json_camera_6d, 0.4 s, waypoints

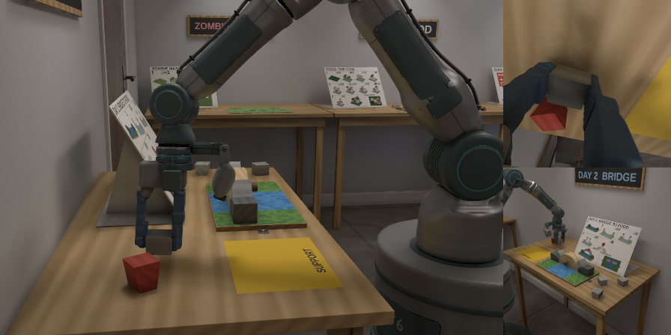R -145 137 921, -3 100 6, 100 3 9, 44. Camera 385, 1 -97 -23
{"arm": {"position": [-0.145, 0.137, 0.921], "rotation": [-0.085, -0.062, 0.994, 0.996, 0.025, 0.086], "gripper": 0.044}}

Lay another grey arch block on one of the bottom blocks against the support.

{"arm": {"position": [-0.094, 0.001, 0.998], "rotation": [-0.096, -0.308, 0.946, 0.898, 0.384, 0.216], "gripper": 0.036}}
